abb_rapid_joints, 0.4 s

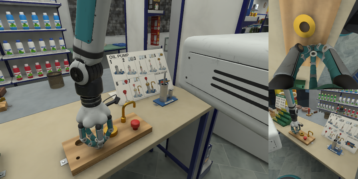R joints -48 55 107 0 18 -106, 381 353 57, 0 0 -100, -89 45 0, 18, tips 0 -16 147, 16 -5 147, 10 14 147, -10 14 147, -16 -5 148. Torso joints 864. Camera -13 351 420, 86 -30 -42, -33 -94 -1
MoveAbsJ [-47.6,55.0,106.8,0.2,18.0,-106.0], vmax, fine, tool0;
g_MoveTo 18.0;
Set_thumb [0.0,-16.2,146.7];
Set_index [15.9,-5.3,147.3];
Set_middle [10.1,14.4,147.2];
Set_ring [-10.1,14.0,147.0];
Set_little [-15.8,-5.2,147.5];
Set_torso [864.2];

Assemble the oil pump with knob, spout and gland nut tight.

MoveAbsJ [-45.6,48.8,110.6,0.3,20.4,-108.0], vmax, fine, tool0;
g_MoveTo 0.8;
Set_thumb [0.0,3.3,134.7];
Set_index [-9.3,2.8,128.5];
Set_middle [-6.2,-8.9,128.0];
Set_ring [6.2,-9.2,127.8];
Set_little [9.7,2.9,128.1];
